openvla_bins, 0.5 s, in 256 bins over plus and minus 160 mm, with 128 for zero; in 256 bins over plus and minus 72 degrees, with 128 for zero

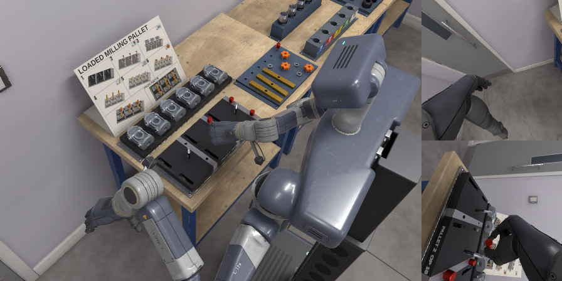R 15 -24 1375, -26 -16 95, -95 25 -21, 5, tips 15 31 124, 16 59 125, 7 44 64, -10 41 57, -21 40 52. L -242 217 1000, 4 69 72, 97 15 -20, 96, tips 15 12 123, 21 -106 124, 4 -106 125, -13 -107 122, -28 -104 102. Base. Camera 1215, 3 -59 -81

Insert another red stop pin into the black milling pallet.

122 131 118 95 140 125 0 128 128 128 128 128 128 128 128 127 127 130 127 128 129 127 128 128 128 128 128 128 255 128 128 128 128 128 128 128 128 128 128 128 128 128 128 128 128 128 128
